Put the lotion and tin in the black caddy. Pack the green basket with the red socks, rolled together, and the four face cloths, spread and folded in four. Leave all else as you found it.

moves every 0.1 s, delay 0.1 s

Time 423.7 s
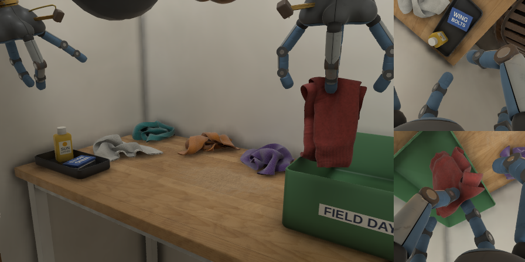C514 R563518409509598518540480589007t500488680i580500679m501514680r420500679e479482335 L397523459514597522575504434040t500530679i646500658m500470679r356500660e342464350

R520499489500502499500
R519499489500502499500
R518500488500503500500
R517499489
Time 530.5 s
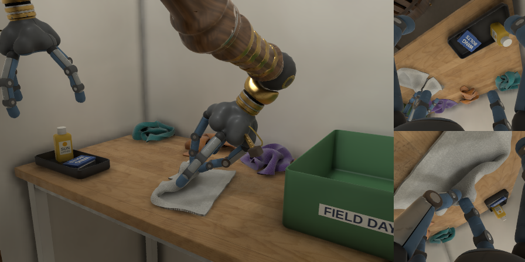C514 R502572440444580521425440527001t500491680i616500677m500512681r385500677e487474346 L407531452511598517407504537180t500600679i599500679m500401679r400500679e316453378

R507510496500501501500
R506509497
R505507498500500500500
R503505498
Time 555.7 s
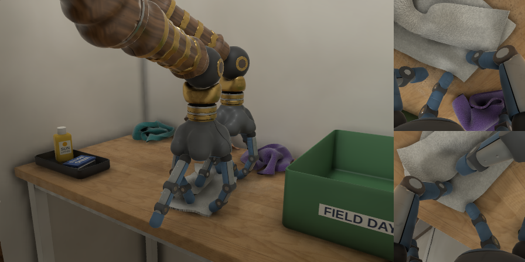C514 R502582413500600500582500443039t500471678i646500658m500529679r354500657e463473324 L521582458500600500418500558038t500529679i642500661m500471679r355500659e445450422

R497500500 L498500500t500495500
Rt500504500m500495500 L497500500t500495500m500505500
R497501500t500504500m500495500 L497500500t500495500m500505500
Rt500504500m500495500 L497500500t500495500m500505500
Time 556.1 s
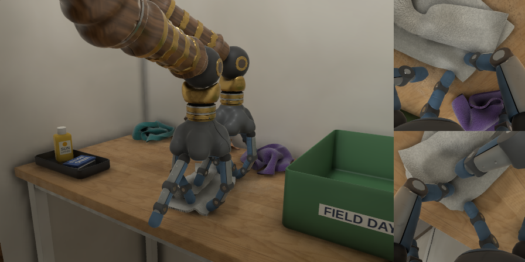C514 R501582414500600500582500443029t500475678i646500658m500524679r354500657e463473324 L521582458500600500418500558028t500523679i646500658m500475679r355500659e445451422

R498500500t500504500m500495500 Lt500496500m500505500
R498500500t500504500m500495500 L497500500t500496500m500506500
R497500501t500504500m500495500 Lt500496500m500506500
Rt500504500m500495500 L497500500t500495500m500506499
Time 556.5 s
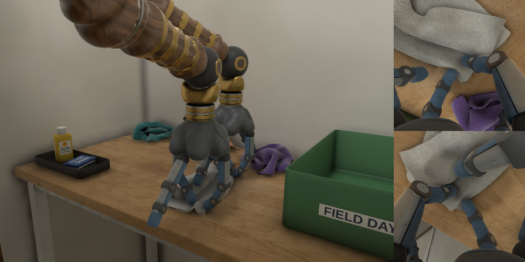C514 R501582414500600500582501443018t500480678i646500658m500518679r354500657e463473325 L520582459500600500418500558017t500518679i646500657m500481679r355500659e444451421

R497501500t500504500m500495500 L497500500t500495500m500506500
Rt500504500m500495500 L497500500t500495500m500505500
R498500500t500504500m500495500 L497500500t500495500m500505500
R497500500t500504500m500495500 L497500500t500494499m500506499
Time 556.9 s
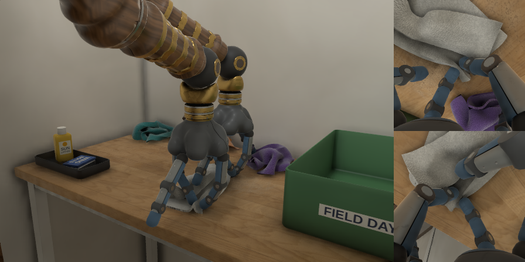C514 R500582414500600500582501443007t500485678i646500658m500512679r354500657e463473325 L520582459500600500418500558006t500513679i646500657m500487680r355500659e444452421

Rt500505500m500495500 L496501500t500497499m500504498r499500499
R498501500t500505500m500493502 Lt500493496i497500503m500510494r501500500
Rt500502499m500497499 Lt500490495i493500506m500515492r505500504
Rt500508496i498500502m500491494r502500502 L497501500t500490495i493500506r508500507
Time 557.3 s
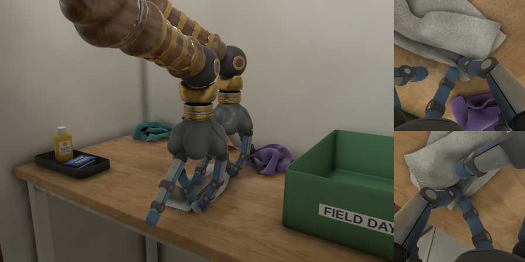C514 R500582415500600500582500443002t500487681i646500658m500509682r354500657e463473325 L520582459500600500418500558004t500511680i646500658m500488680r356500660e443452421

R498503500500501500500t500513494i493500506m500486492r507500506 Li492500506r507500506
Rt500512494i492500506m500484492r508500506 Li492500506r506500504
Ri492500506m500483492r508500506 Li492500506r505500504
Ri492500506r508500506 Li492500505
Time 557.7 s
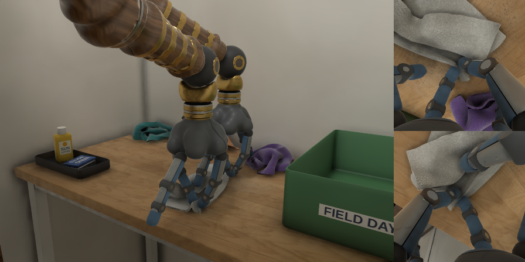C514 R500582415500600500581500442002t500488681i640500662m500509682r360500662e463473325 L520582459500600500418500558003t500511680i636500666m500488680r368500669e443452421

Ri492500505r508500505 Li492500505r500500499
Ri492500505r508500505 Li492500505
Ri492500505r508500505 Li492500505r503500502
Ri492500505r508500505 Lr508500504
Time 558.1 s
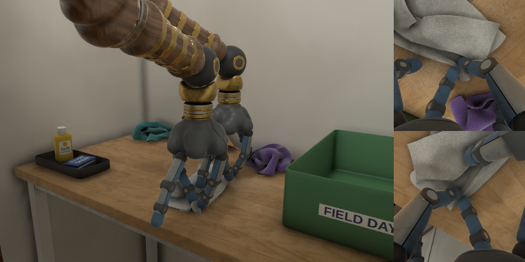C514 R500582415500600500581500442002t500487681i630500669m500508682r370500669e463473325 L520582459500600500418500558003t500511680i627500672m500488680r372500671e443452421

Ri491500505r508500504 Li496500502
R498502499i491500504r509500504 Lr504500502
R498500500500499500500i493500503r507500504 L496498501500499500500i497500501r505500502
R498496501500497500500 L494495502500498500500i496500502r505500502
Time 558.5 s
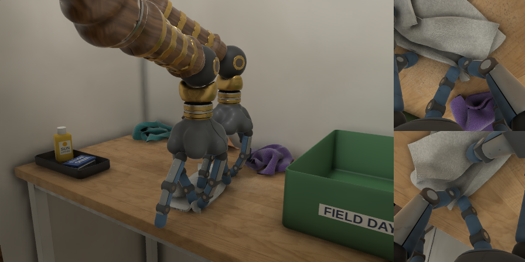C514 R500582415500600500581500442002t500487681i620500675m500508682r380500674e463473325 L520582459500600499418500558003t500511680i624500674m500488680r379500674e443452421

R498491502500496500500r503500502 L492490504501497499500i496500502
R499486502500496500500i499500501 L491485506501495499500i495500502r503500501
R499483502500494500500 L489484506500494500500
R500483503500493499500 L489483507500493500500i497500501
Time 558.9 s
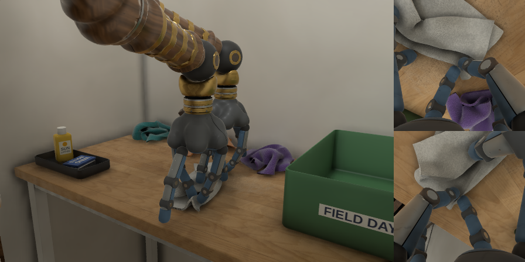C514 R500578416500600500584500446002t500487681i616500676m500508682r384500677e463473324 L517578461500600500415500553002t500511680i619500676m500489680r383500676e436458417

R502483503500492499500 L487483508500492500500i498500501
R503484504500491500500 L487484508500491500500
R504484504500489500500 L486484508500489499500
R505484504500488499500 L484484508499488499500
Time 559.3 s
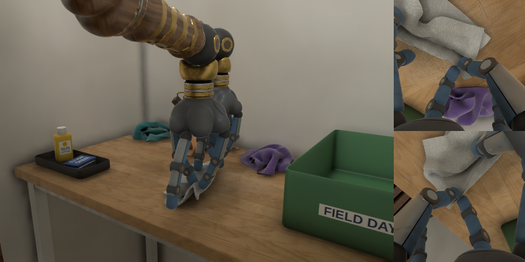C514 R500571417500600501591500458002t500487681i616500677m499508682r384500677e463473323 L512571465501600500410501543002t500511680i616500677m501489680r384500677e429462413

R504485503500489499500 L484484507499488500500
R504485504500489499500 L485485506500489500500
R505485505499489499500 L484486506500489500500
R505485506499489499500 L485485506500488499500
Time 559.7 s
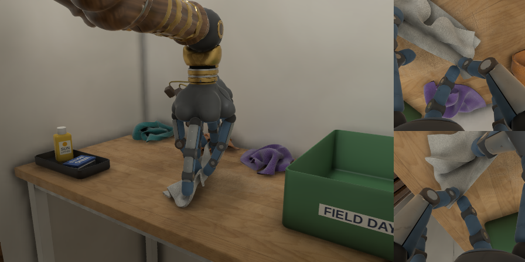C514 R503564419502600501597499475002t500487681i616500677m499508682r384500677e464473323 L506564468502600500403502526002t500511680i615500677m501489680r385500677e421466411

R505485506500488499500 L485485505500488499500
R505485506500488499500 L485485504500489500500
R505485506500489499500 L486485504500489500500
R505484508500490499500 L486485504500489500500
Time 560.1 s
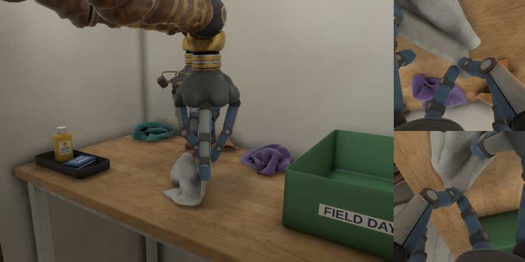C514 R506557422503600501600497493002t500487681i616500677m498508682r385500677e467473324 L500557470503600501400503508002t500511680i615500677m502489680r385500677e414469409

R505484509500489500500 L487485505500489499500
R506485510500489500500 L487485505500489499500
R507484510500490499500 L488485505499489500500
R506484511500490499500 L490484505500490500500
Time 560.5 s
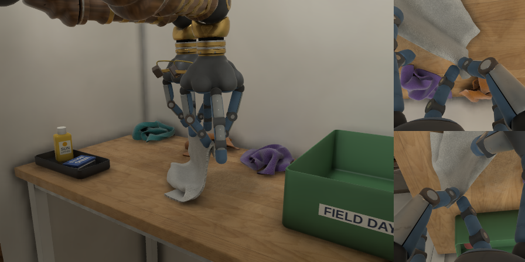C514 R509550426503600502599496510002t500487681i616500677m498508682r385500677e470474327 L494550473504600502401504491002t500511680i615500677m502489680r384500677e408471408

R506485510500490499500 L490485504500490500500
R507484511500490499500 L491485503500490499500
R506484511500490500500 L491484503500490499500
R505484512500490500500 L490485504500490500500
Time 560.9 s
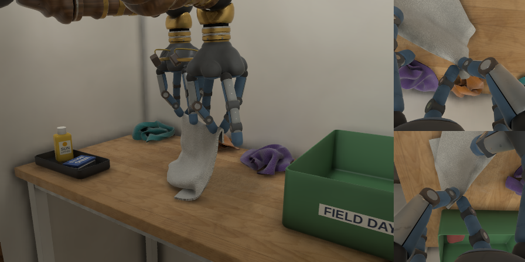C514 R512544430505600503597495524002t500487681i616500677m498508682r385500677e473474331 L490544475505600502403505476002t500511680i615500677m502489680r384500677e405472408

R506484512500490499500 L490485504500490500500
R506485512501490499500 L491485503500490500500
R506485513501490499500 L492485502500490500500
R506485514500490500500 L492485503501489500500
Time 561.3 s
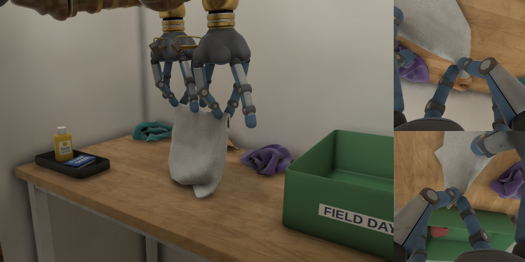C514 R515537437505600504591494541001t500487681i616500677m497508682r385500677e477475336 L486537477505600503409506460002t500511680i615500677m503489680r385500677e402472408

R506485516500489500500 L492486503501489500500e501500497
R507487516500489500500 L493487503500489500500
R508489517500489500500 L494489503500489500500
R508490518500488500500 L494490504500488500500
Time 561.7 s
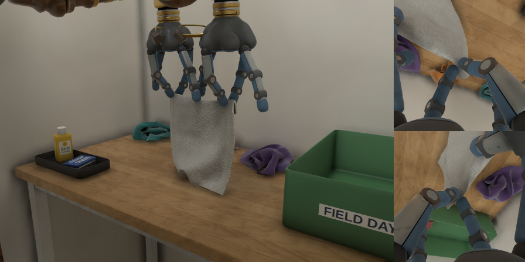C514 R518530444505600505583493555001t500487681i616500677m497508682r385500677e482475343 L483530478505600505417507445002t500511680i615500677m503489680r385500677e401472407

R507490519501488500500 L495491503500489500500
R507491517501490500500 L496492502500490500500
R505494513500493499500 L497494502500492500500
R503496508500495500500 L498496501500495501500
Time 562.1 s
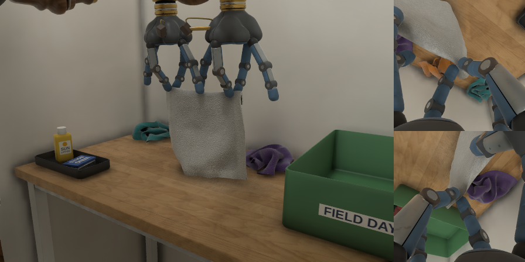C514 R522527453504600506572493569001t500487681i616500677m497508682r385500677e487474350 L481527480504600506428507431002t500510680i615500677m504489680r384500677e401472407

R501497504500497500500 L498498500500497501500
L499499499500499500500m496514492
hold
R499499498501500500500
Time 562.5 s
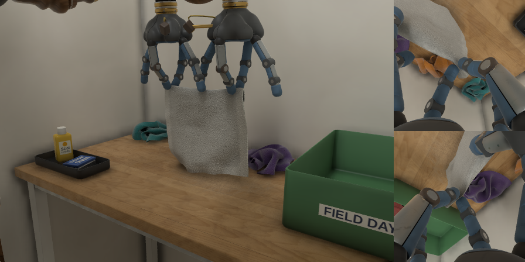C514 R523526455504600506568493573001t500487681i616500677m497508682r385500677e489474353 L481526480503600506432506427002t500510680i615500677m504489680r385500677e402472407

hold
hold
hold
hold
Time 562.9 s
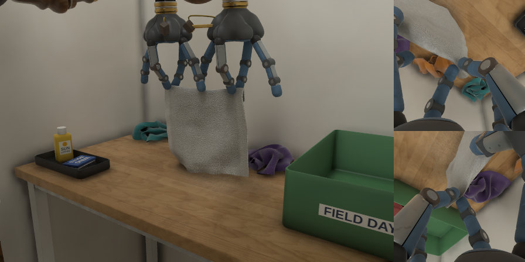C514 R523525455503600507568493573001t500487681i616500677m497508682r385500677e488474352 L481526480503600506432506427002t500510680i615500677m504489680r384500677e402472407

L499499500
hold
hold
hold
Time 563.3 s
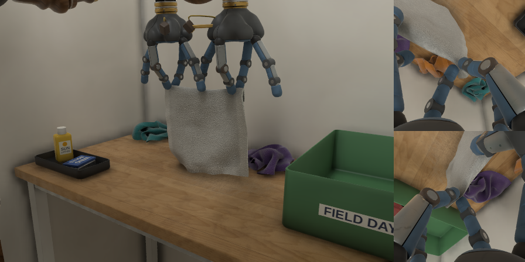C514 R523525455503600507568493573001t500487681i616500677m497508682r385500677e488474352 L481526481503600506432506427002t500510680i615500677m504489680r385500677e402472407

hold
hold
hold
R498503498 L497502497501500499500
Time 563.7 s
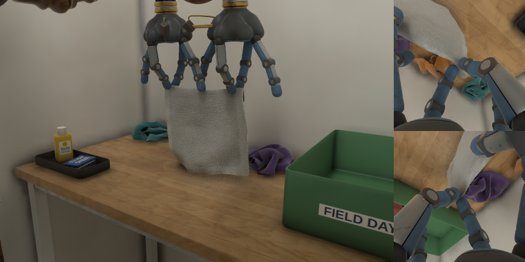C514 R523525455503600507568493573001t500487681i616500677m497508682r385500677e488474352 L481526481503600506432506427002t500510680i615500677m504489680r384500677e402472407

R497506495501500499500 L496505495
R495509492502500498500 L494509493502500499500
R494511491502500498500 L493511491502500499500
R492513489502500499500 L493513489502500498500
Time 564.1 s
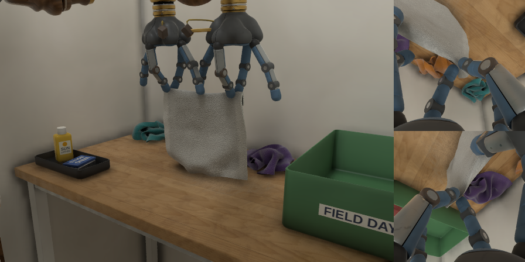C514 R522528453505600508568491572001t500487681i616500677m497508682r385500677e486474349 L480528479504600507432508427002t500510680i615500677m504489680r385500677e398473406

R492513488502500499500 L493514487502500498500
R492514487502500498500 L491514487502500499500
R492514487503500498500 L491514487502500499500
R492514486 L492514486502500498500
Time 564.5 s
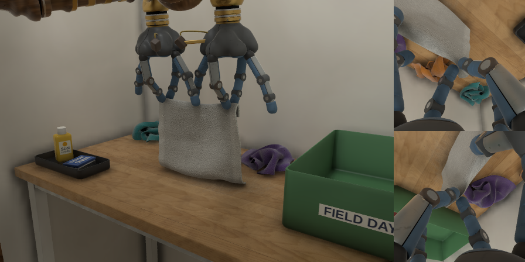C514 R519535448506599511568488572001t500487681i616500677m497508682r385500677e481475342 L477535474506599511432512428002t500510680i615500677m504489680r385500677e388474406

R491514485502500499500 L491514486502500498500
R491514486502500498500 L491514487502500498500
R492514487502500498500 L491514486
R492515487503500498500 L491514486502500499500
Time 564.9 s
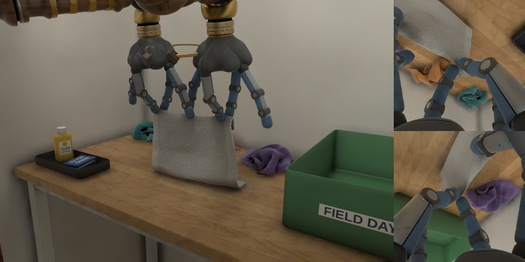C514 R515541443508599514568484572001t500487681i616500677m497508682r385500677e476475334 L473541468508599514433516428002t500510680i615500677m504489680r385500677e377475406

R491515486 L491515486502500498500
R491514486502500499500 L491515486502500498500
R492514486502500499500 L491514486
R492514485502500499500 L492513486501501499500
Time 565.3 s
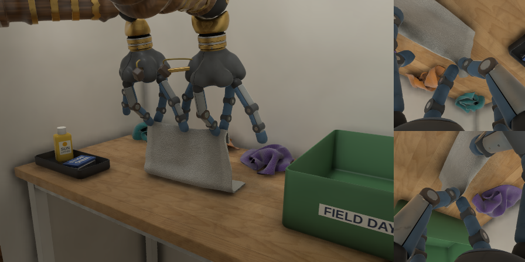C514 R512547438510598517567481571001t500487681i616500677m497508682r385500677e471474326 L470547463510598517433519428002t500510680i615500677m504489680r385500677e368474406

R492513486502500499500 L492513487501501499500e484497505
R492513486 L492513486501500499500
R492513486501500499500 L491513486501500499500
R491514486502500499500 L491514486501500499500
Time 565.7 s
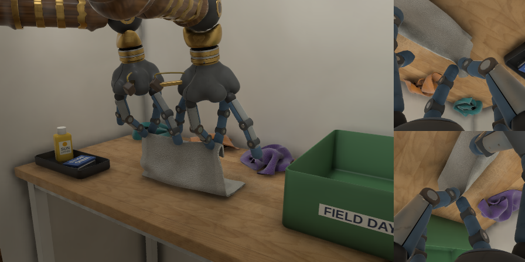C514 R508554431511597519567478571001t500488681i616500677m497509682r385500677e467472320 L466554457511598519433522429002t500510680i615500677m504489680r385500677e361473407

R491514486502500499500 L491514486501500499500
R492514486 L491513486501500499500
R492514485501500499500 L491513486501500499500
R491513485 L492514485501500499500
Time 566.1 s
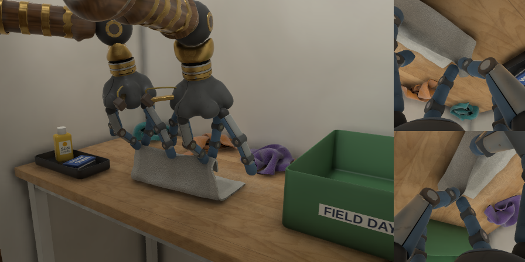C514 R505561425512597521567476570001t500488681i616500677m497509682r385500677e463471314 L462561451513597521433524429002t500510680i615500677m504489680r385500677e356472408

R491512485501500499500 L491513485
R491512486 L491512486
R492512486 L491511486
R492511486 L492511487
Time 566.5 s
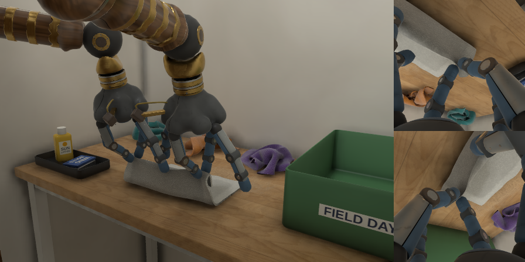C514 R501566420513597522567474570001t500488681i616500677m497509682r385500677e460469309 L459566445513597522434525430002t500510680i615500677m504489680r385500677e352471408

R493510488 L493510488
R494508490 L494507490
R496505492 L496505492
L498502496
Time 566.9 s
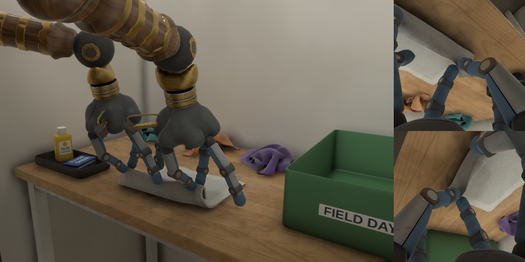C514 R498571414513596523567474570001t500488681i616500677m497509682r385500677e458468306 L456571439513597522434525430002t500510680i615500677m504489680r385500677e349471407

hold
hold
hold
R499500499 L499500499
hold
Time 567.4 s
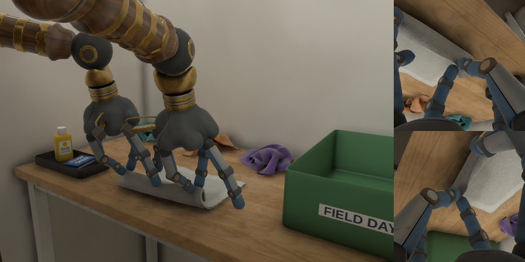C514 R497572413513596523567474570001t500488681i616500677m497509682r385500677e457467305 L455572439513597521433525430002t500510680i615500677m504489680r385500677e349471407

R500500498
hold
R500500499
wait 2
R501498501499500500500 L501498501
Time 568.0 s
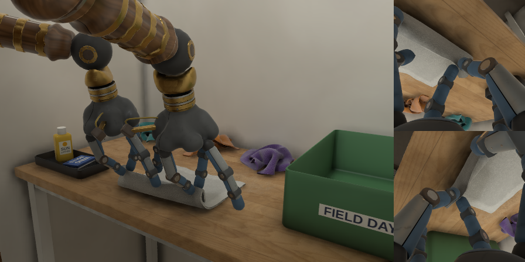C514 R497572413513596523567474570001t500488681i616500677m497509682r385500677e457467305 L455572438513597521433525430002t500510680i615500677m504489680r385500677e349471407

R502495502498500501500 L503496503499501501500
R504493504498500502500 L504494505498501502500e506502504
R506492505497501502500 L506492506497500502500
R506491506496501502500 L507490507496500502500
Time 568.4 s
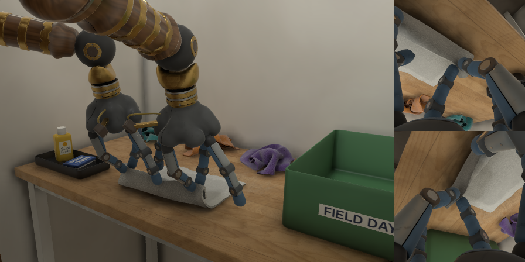C514 R498571414512597521567477571001t500488681i616500677m497509682r385500677e458468307 L456571440512597520433523430002t500510680i615500677m504489680r385500677e350471408

R507490508496501503500 L507490508496501503500
R507490508496501503500 L508490509496501503500
R508491508495501503500 L508491509496500503500
R508495509495500503500 L508495509495501503500
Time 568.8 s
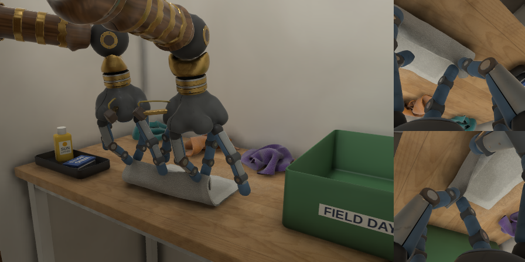C514 R501567418509599515569483571001t500487681i616500677m497508682r385500677e462470313 L460567444509599513431516429002t500510680i615500677m504489680r385500677e356472408

R508498510495500503500 L509498511495501504500
R508500510494501504500 L509499511495500504500
R508500510494501504500 L509500511495500504500
R508499511494501504500 L509501512495501504500
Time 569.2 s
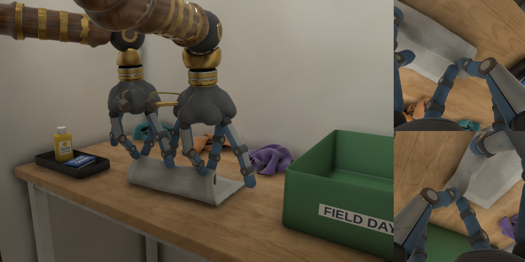C514 R505566422504600506570493571001t500487681i616500677m497508682r385500677e468473322 L463565448504600505430506429002t500510680i615500677m504489680r385500677e366474406

R509500511494501504500 L509500512495501504500
R509501510495501503500 L509500512495501503500
R508501510496501503500 L509501511496501503500
R508502510 L508502510
